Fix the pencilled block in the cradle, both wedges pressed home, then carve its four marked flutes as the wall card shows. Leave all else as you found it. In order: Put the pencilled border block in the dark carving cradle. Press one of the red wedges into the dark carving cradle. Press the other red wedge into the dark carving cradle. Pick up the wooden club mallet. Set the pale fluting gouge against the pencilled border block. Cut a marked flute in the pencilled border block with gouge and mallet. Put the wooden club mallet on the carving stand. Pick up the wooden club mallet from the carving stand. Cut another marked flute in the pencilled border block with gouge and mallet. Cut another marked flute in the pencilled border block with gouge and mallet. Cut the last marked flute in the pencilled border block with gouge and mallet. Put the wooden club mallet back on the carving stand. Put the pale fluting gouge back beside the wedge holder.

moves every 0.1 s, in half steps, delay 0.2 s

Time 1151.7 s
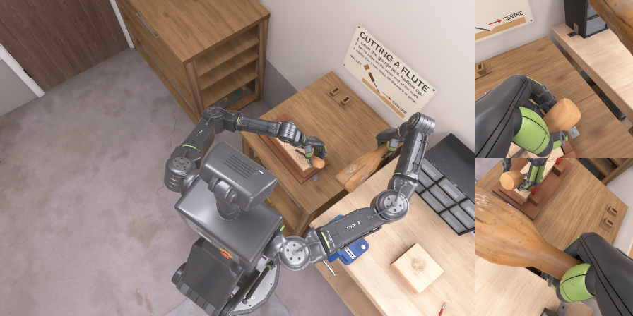C565 R630799392520591464443541571000t515546621i522549625m504542621r488547622l473548608e605753326 L572827397518590461413496451032t515479624i520431625m504432625r488436621l473435609e468793426

hold
R488498504500502504500
R467526540508514502500 L497498499
R442556579516530500500 Lt504462486i501521493r501503500
R425572602520538499500 L497498499
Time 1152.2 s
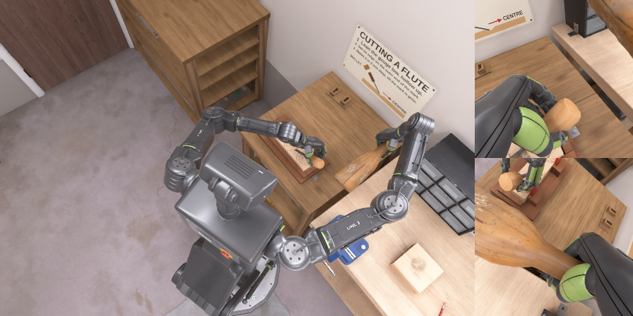C565 R629800393520592465444540573000t515546621i522548625m504542621r488547622l473548608e605753326 L572827397518590461413496451032t515479624i520431625m504432625r487436621l473435609e468794426

R433556586518532499500e490528524 L497498499
R508476477496492505500e501488497 Lm500511496r500505499
R580398375474458512500t511535478i495466474l501498499e508454477 Lt510461486i498518494r500507498
R579404378478464510500t510534480i495464474l500499500e506458481
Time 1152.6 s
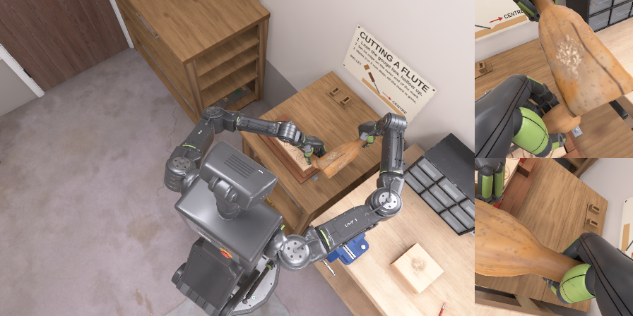C565 R617814409516595472458532585000t514545621i521545624m504541621r488547622l473549609e604760329 L571828398517591462413496451032t509479624i522433625m504432625r487434623l473435609e468794426

R531454440489484508500t510533480i495462473 Li499519494r501504499
R501486488 Lt504462486i500521493r501501500
Rl500499500
hold
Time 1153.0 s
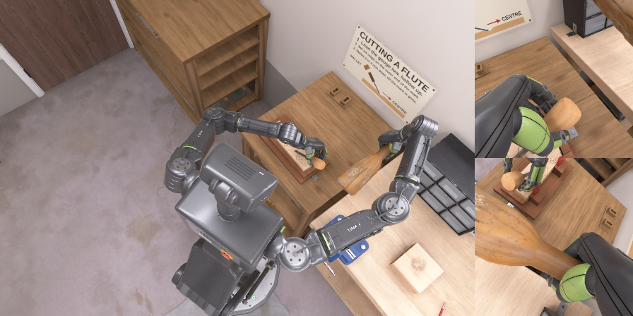C565 R631799390520592466441539571000t515546621i522548625m504542621r488547622l473548609e606753325 L572827396518591461413496451032t517479624i522430625m504433625r487437622l473435609e468794426

hold
hold
hold
L497496495
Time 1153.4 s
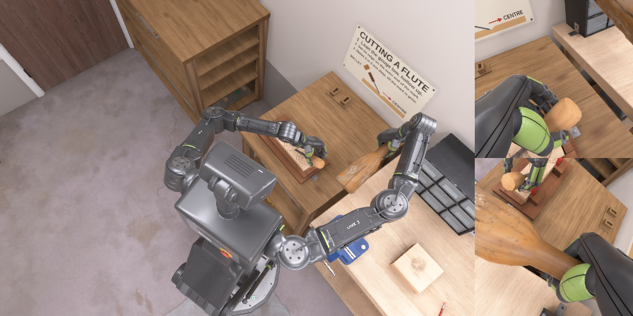C565 R631799391520591465441540571000t515546621i522548625m504542621r488547622l473547609e605753326 L572827397518590461413496451032t517479624i522431625m504432625r487436622l473435609e468794426

L497496495
hold
Lt502462486r500503499
hold
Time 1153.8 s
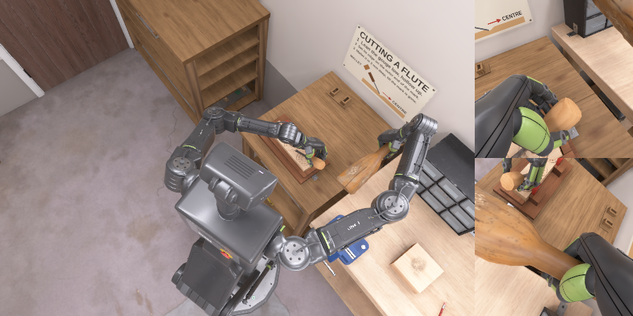C565 R631799391520592465442540571000t515546621i522548625m504542621r488547622l473547609e605753325 L572827396518590461413496451032t517479624i522431625m504432625r487436622l473435609e468794426

hold
L498492501497502504500
R494494497 L498488505494504506500
L499490507494506506500
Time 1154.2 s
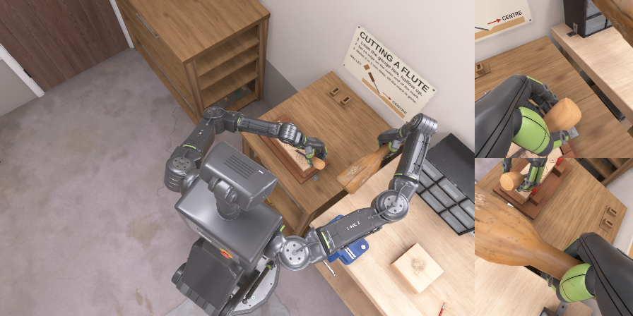C565 R631799391520591465442540571000t515546621i522548625m504542621r488547622l473547609e605753325 L572827396517590461413496452032t516479624i522431625m504432625r487436622l473435609e468794426

L498494505494506506500
L496500502
L496504500e503496501
hold
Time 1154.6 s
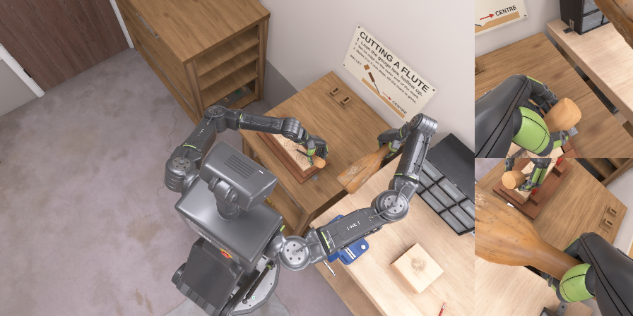C565 R631799391520591465442540571000t515546621i522548625m504542621r488547622l473547609e605753325 L572826397512589456411490455032t516479624i522431625m504432625r487436622l473435609e470792426

hold
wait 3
L495498503
hold
Lt502462486r501504498
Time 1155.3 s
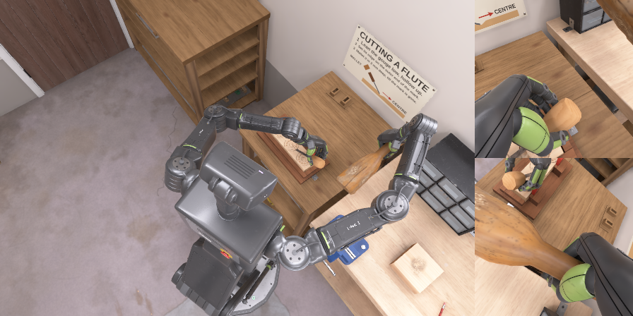C565 R631799391520591465442540571000t515546621i522548625m504542621r488547622l473547609e605753325 L572827397512589456411490455032t516479624i522431625m504432625r487436622l473435609e470791426

hold
hold
L496492497i498521493r500506498
L495488496
L495494496
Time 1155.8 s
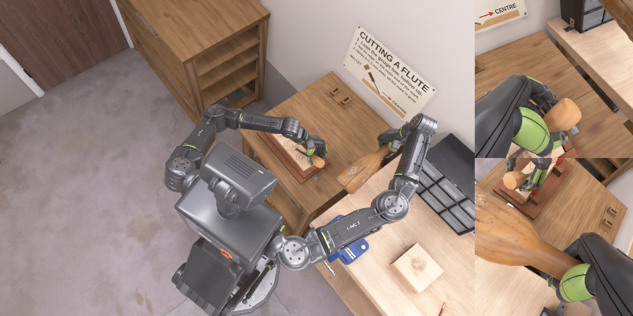C565 R631799391520591465442540571000t515546621i521548625m504542621r488547622l473547609e605753325 L572827398512589456411490455032t515479624i522431625m504432625r488436622l473435609e470791427

L494502497
L495504498
hold
L497498499
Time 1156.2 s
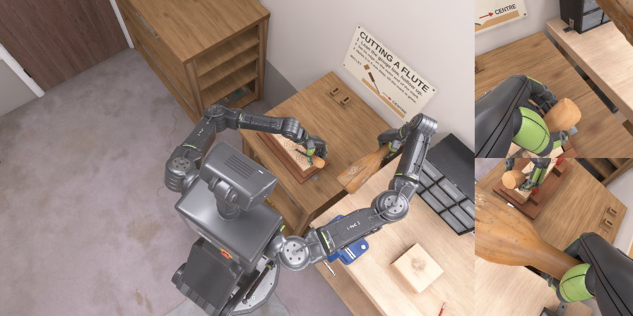C565 R631799391520591465442540571000t515546621i521548625m504542621r488547622l473547609e605753325 L572827397512589456411490455032t515479624i522431625m503432625r487437622l473435609e469791427

hold
R489498506497502504500
R465526549507516501500
R436554596515530499500 L497498499
R419572616519538497500
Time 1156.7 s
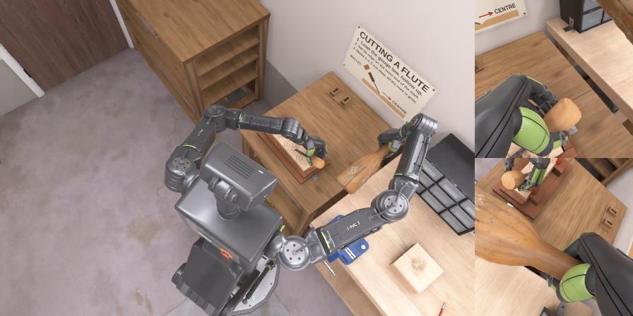C565 R631800391520592465442540571000t514546621i521548625m504542621r488547622l473547609e605753326 L572827397512589456411490455032t515479624i521431625m503432625r487437622l473435609e469792427

R431558592517532498500 L496498500
R508476477496494505500e503488494
R579398376476460511500t511535479i495467475l501498499e508450477
R581402377478466510500l500499499 Lt508460486i499518494m501510497
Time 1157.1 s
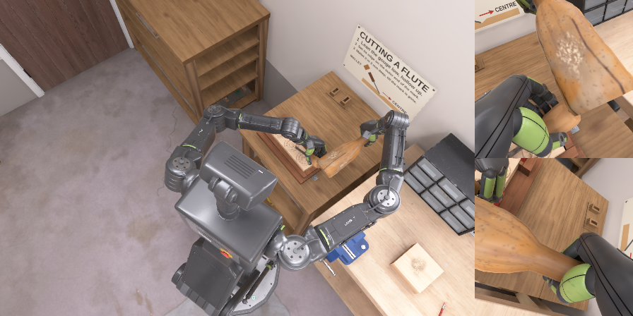C565 R618813411517594472459533585000t514545621i521544623m504541621r488547622l473548609e603760332 L571828399511589457411489455032t510480624i521433625m503433625r487435622l473435609e469792427

R530454438487484509500t510533480i495463473
R498486488
hold
hold
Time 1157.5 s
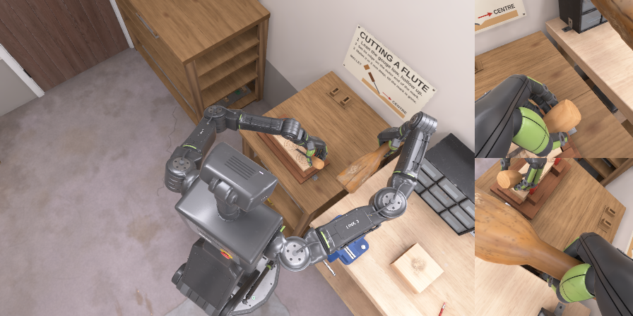C565 R631799392520592465441540571000t514546620i522547624m504542621r488547622l473546608e604753328 L572827396512589456411490455032t514479625i521432625m504433625r487436622l473435609e470792426

hold
hold
hold
L498496496
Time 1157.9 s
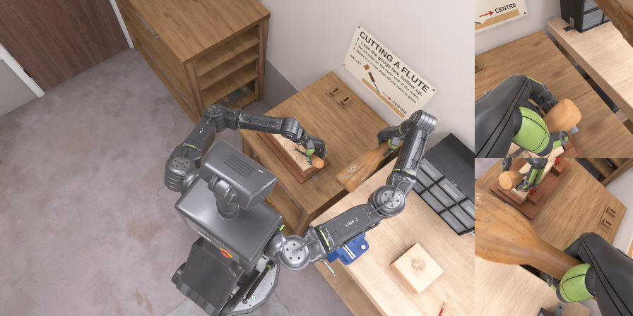C565 R631799393521591464442541570000t514546620i521547624m504542621r488547622l473547608e604753329 L571827398512589456411490455032t514479625i521431625m504433625r487437622l473435609e469792426

L498496496
hold
L496498497
hold
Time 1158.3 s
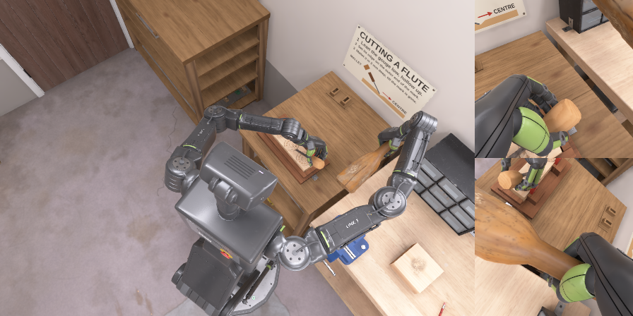C565 R631799393521591464442541570000t514546620i521547624m504542621r488547622l473547608e604753328 L572827397512589456411490455032t514479625i521431625m504433625r487437622l473435609e470792426

Li499520493r501507497
L497494499
L497490499
L496490500r501505498
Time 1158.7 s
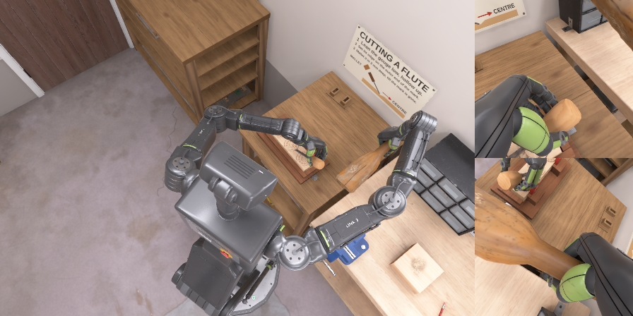C565 R631799393521591464442541570000t514546620i521547624m504542621r488547622l473547608e604753328 L572827396512589456411490455032t515479625i521431625m504433625r487437622l473435609e470792426

L496498500
L496504500
hold
hold
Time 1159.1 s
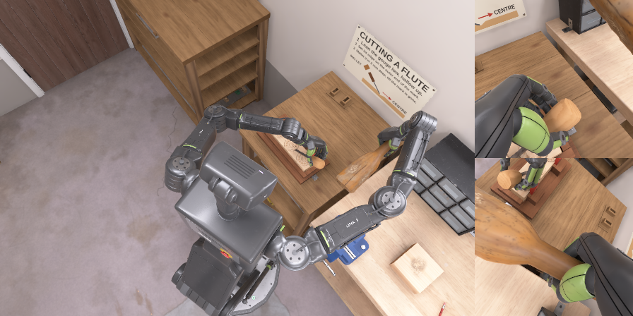C565 R631799393521591464442541570000t514546620i521547624m504542621r488547622l473547608e604753328 L572826396512589456411490455032t515479625i521431625m504433625r487437621l473435609e470791426

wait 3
L496496502
hold
L496496502
hold
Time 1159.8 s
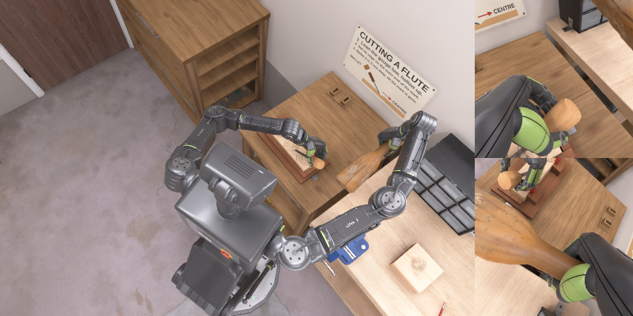C565 R631799393521591464442541570000t514546620i521547624m504542621r488547622l473547608e604753328 L572827397512589456411490455032t515479625i521431625m504433625r487437621l473435609e470792426

hold
R467528540508516502500 L495498498
R439562585518534499500 L496498497
R421578606522540499500t511533480 L497500499
R433558586518532499500e492528518
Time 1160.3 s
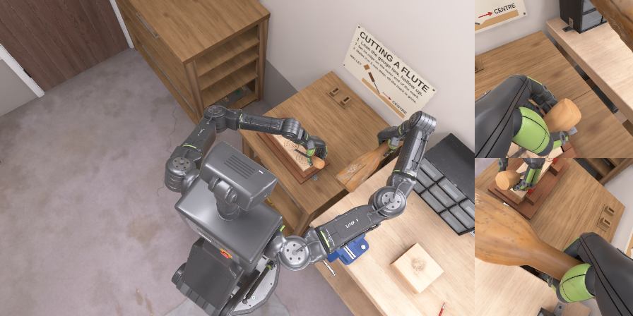C565 R630801396520592466445539574000t514546620i521546624m504542621r488547622l473547608e604754328 L572827397512589456411490455032t515479625i521431625m504433625r487437621l473435609e470792426

R506478478494494506500e501488497 L498496496500500500500
R578400379474460512500t512535479i495468476l502498500e505454484
R579406380478464510500t511534479l501499500 L501492490
R531454440t511533480i495464473
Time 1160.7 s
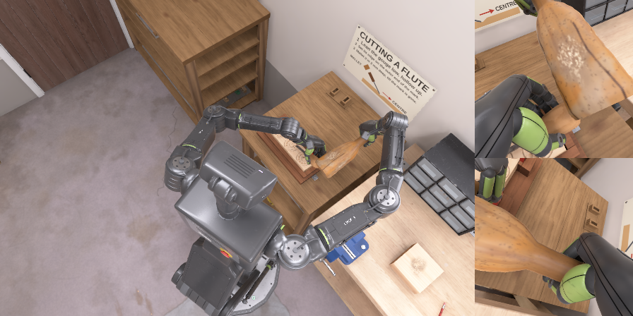C565 R621811408517594471455534583000t514546620i521544623m504542621r488547622l472548608e603759331 L571828398511589456411489455032t512480625i520432625m504433625r487436621l473435609e469792426

hold
hold
Ri495465474
hold
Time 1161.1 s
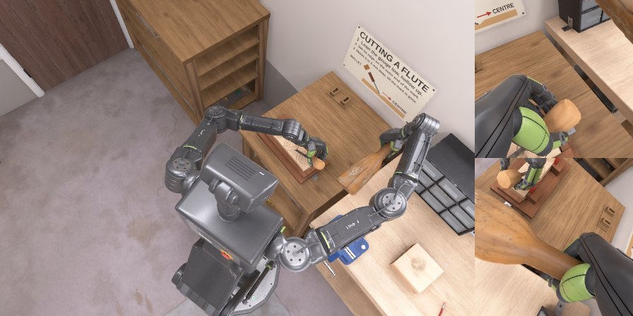C565 R633800392520592466442539571000t514546620i521546624m504542621r488547622l473546608e604753328 L572827396511589457411489455032t514479625i520432625m504433625r487437621l473435609e470792426

hold
hold
L497496495
R491494496 L497496495
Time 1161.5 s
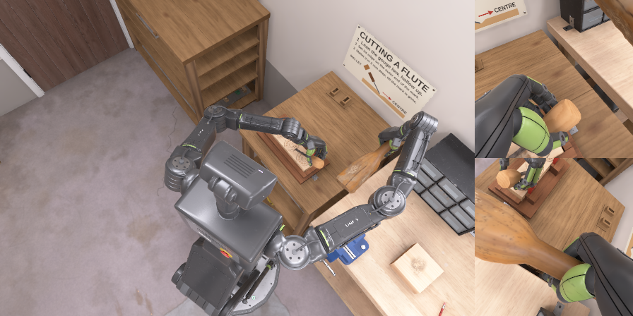C565 R632800393520592465442540571000t514546620i521546624m504542621r488547622l473547608e604753328 L572827397511589456411489455032t514479625i520432625m504433625r487437621l473435609e470792426

hold
hold
hold
L497492499t506461485i500519494r500504498
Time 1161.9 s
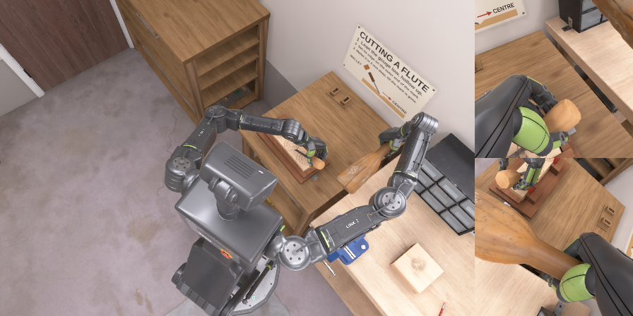C565 R632800393520592466442540571000t514546620i521546624m504542621r488547622l473547608e604753328 L572827396511589456411489455032t514479625i520432625m504433625r487437621l473435609e470792426

L498488501
L498494501
L498502501
L497504499t502462486i500521494m500510496r501503499
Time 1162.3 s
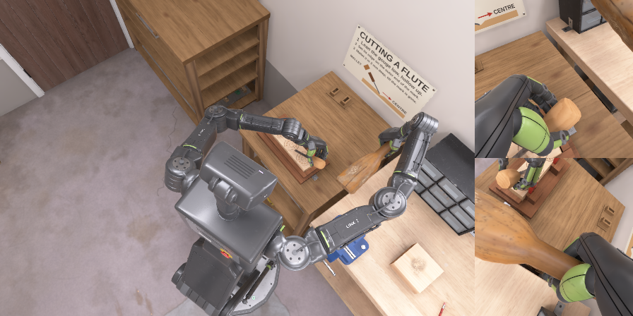C565 R632800393520592466442539571000t514546620i521546624m504542621r488547622l473547608e604753328 L572826396511589456411489455032t517479625i521430625m504432626r487437620l473435609e471791426

hold
hold
hold
hold
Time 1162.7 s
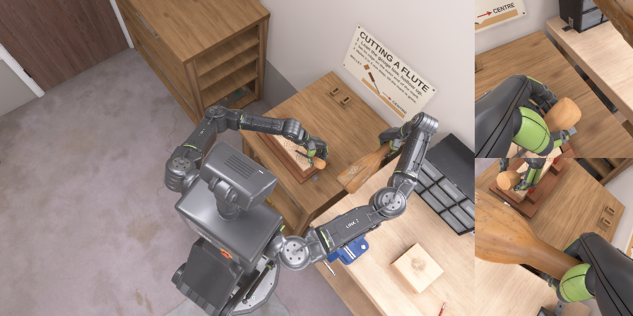C565 R632800393520592465442540571000t514546620i521546624m504542621r488547622l473547608e604753328 L573827396511589456411489455032t517478624i522430625m504432626r488436621l473435609e471792426

hold
L495498503
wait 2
L496496500
Lt501463486i498522493
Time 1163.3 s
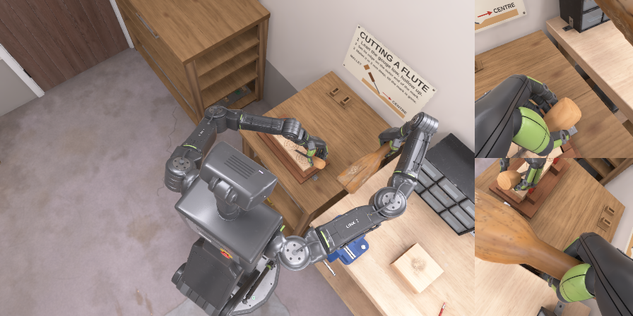C565 R632800393520592465442540571000t514546620i521546624m504542621r488547622l473547608e604753328 L572827397511589456411489455032t517478624i522430625m504432626r488436621l473435609e470792426

hold
L497492499
L498488501
L496494502
L496502500
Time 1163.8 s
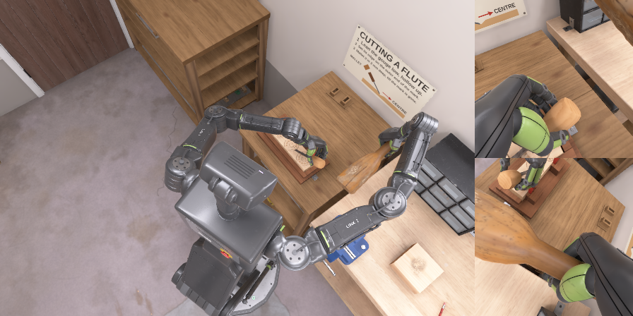C565 R632800393520592465442540571000t514546620i521546624m504542621r488547622l473547608e604753328 L572827397511589456411489455032t516478624i521430625m503432626r488436621l473435609e470792426

L496504500
hold
hold
R466524550507514501500 L496498497
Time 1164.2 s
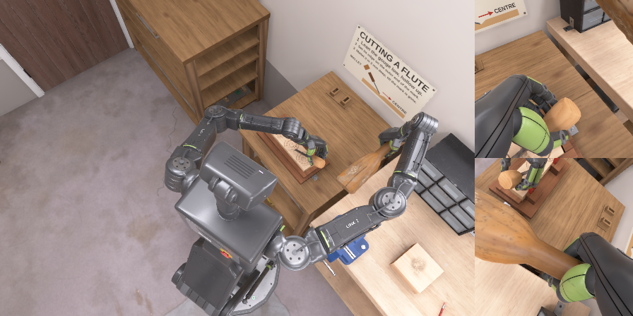C565 R632800393520592465442540571000t514546620i521546624m504542621r488547622l473547608e604753328 L572827398511589456411489455032t516478624i521430625m503432626r488436621l473435609e470792426

R438554604517528498500
R420570621520536496500 L497500499
R429556593517532498500
R495492496500500504500t512534479e500496500
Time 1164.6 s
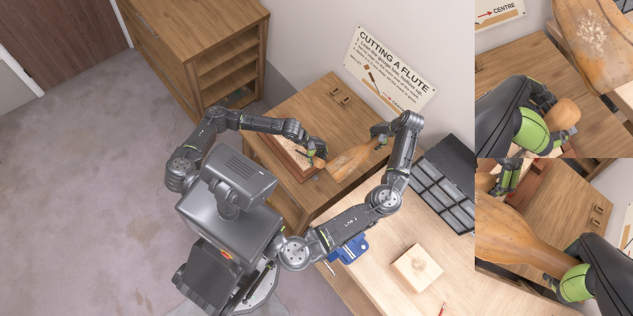C565 R625808406519594471453534581000t514546620i521546624m504542621r488547622l473547608e603757331 L572827397511589456411489455032t516478624i521430625m503432626r488436621l473435609e470792426

R567416400481468510500t512535478i496469476l501498499e503458489 Lt508461486i500517494r501504499
R585402379477464508500t512534479
R543442424484478509500i495466475
R504480478492494507500l500501500
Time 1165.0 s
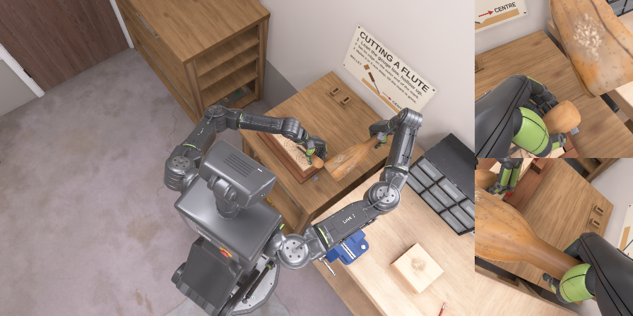C565 R630803401522593469446538575000t514546620i521545623m504542621r488547622l473547608e602756332 L572828398511589456411489455032t512479624i521432625m504432625r488435621l473435609e470792426

R490492499496500505500 Lt507462486i499519494r500505499
hold
hold
hold
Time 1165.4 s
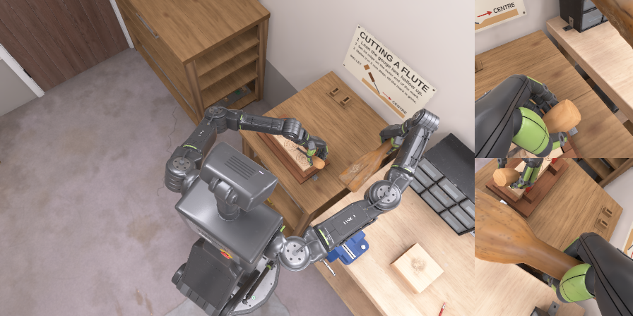C565 R634799396522592467441539570000t514546620i521545624m504542621r488547622l473547608e601753333 L572828397511589456411489455032t513479624i521431625m504432625r488435621l473435609e470792426

hold
hold
R488494495 L496496497
hold
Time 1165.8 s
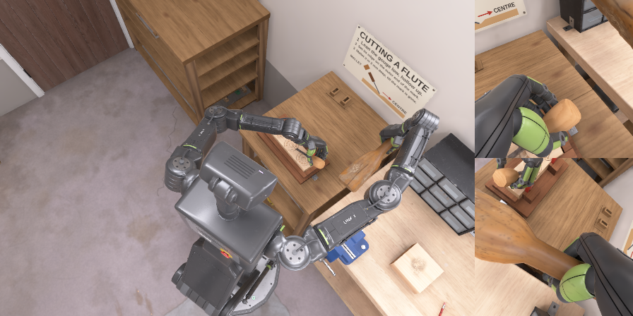C565 R634799396522592467441539570000t514546620i521545624m504542621r488547622l473547608e601753333 L573828397511589456411489455032t514479624i521431625m504432625r488436621l473435609e470792426

hold
hold
hold
L498492496
L495488496
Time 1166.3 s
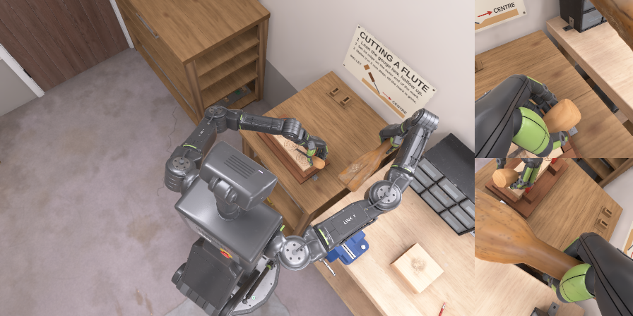C565 R633799396522592467441539570000t514546620i521545624m504542621r488547622l473547608e601753333 L572828397511589456411489455032t514479624i521431625m504432625r488436621l473435609e470792426

L495494496
L495502498
L495504498
hold
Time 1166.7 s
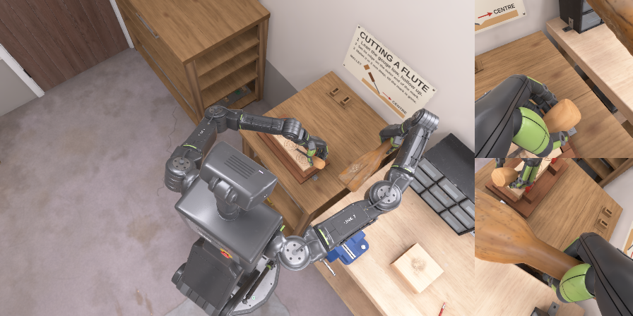C565 R633799396522592467441539570000t514546620i521545624m504542621r488547622l473547608e601753333 L572827396511589456411489455032t514479624i521431625m504432625r488436621l473435609e471792426

hold
R490494494 Lt506462486i499520494m501511496
hold
hold
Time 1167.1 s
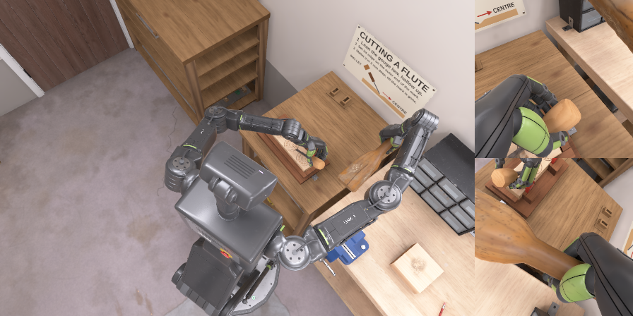C565 R633799396522592467441539570000t514546620i521545624m504542621r488547622l473547608e601753333 L572828396511589456411489455032t514479624i521431625m504432625r488436621l473435609e470792426

hold
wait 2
L496498502
hold
hold
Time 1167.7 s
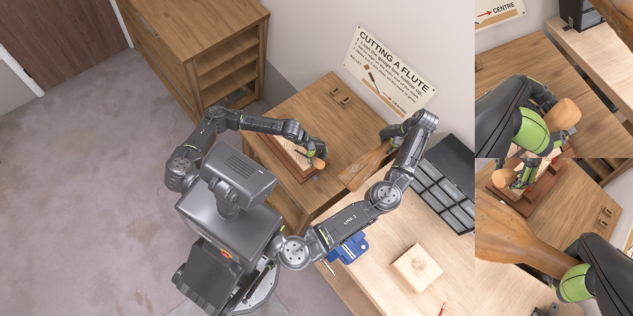C565 R633799396522592467441539570000t514546620i521545624m504542621r488547622l473547608e602753333 L572828396511589456411489455032t516479624i521430625m504432625r488436621l473435609e470792426

hold
L494488501497502499500
L493482504495504498500t503463486r500504499
L494484506495504498500
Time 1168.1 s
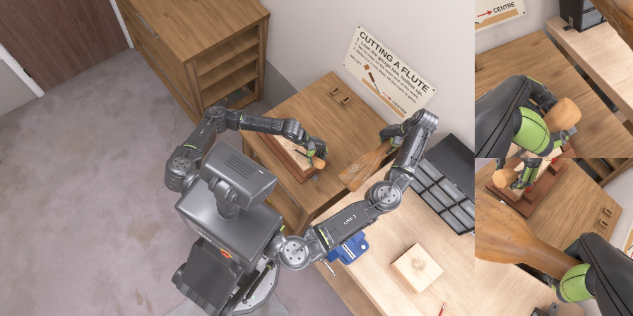C565 R633799396522592467441539570000t514546620i521545623m504542621r488547622l473547608e602753333 L572828397511589456411489455032t516479624i521430625m504432625r488436621l473435609e470792426

L494492506495504498500
L495498503
L496504500497500499500
hold
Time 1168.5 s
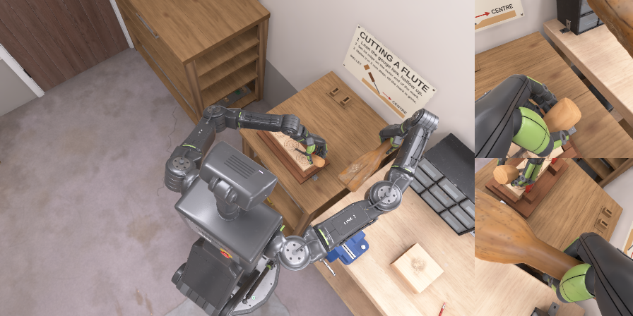C565 R633799396522592467441539570000t514546620i521545623m504542621r488547622l473547608e602753333 L571825398511587452410488458032t516479624i521430625m504432625r487437621l473435609e469792427

hold
hold
R459520538504518498500 L496498497
R426548583511536494500 Lt502463486i500521493
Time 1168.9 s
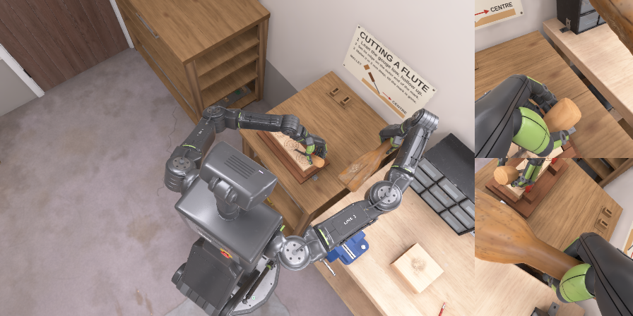C565 R633799396522592467441539570000t514546620i521545623m504542621r488547622l473547608e602753333 L571826398511587451410488458032t516479624i521430625m504432625r487437621l473435609e469792426

R411566605518542495500e495532516 L497500499
R429554584517534498500
R501484488496498505500
R570406394474464512500t513535478i496469477 Lt509461486i499517494m500510496
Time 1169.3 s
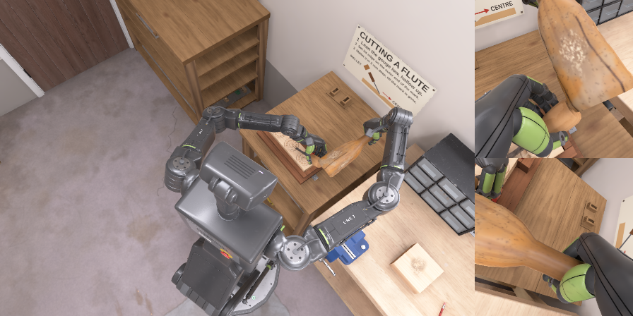C565 R621810412520594471460535585000t514546620i521543623m504542621r488547622l472548608e602757333 L571827399511587452410488458032t513479624i522432625m504432625r487436621l473435609e469793426

R580400379476464511500t512534479
R536446428488480511500i495468477
R502482478i495467475
Ri495466475
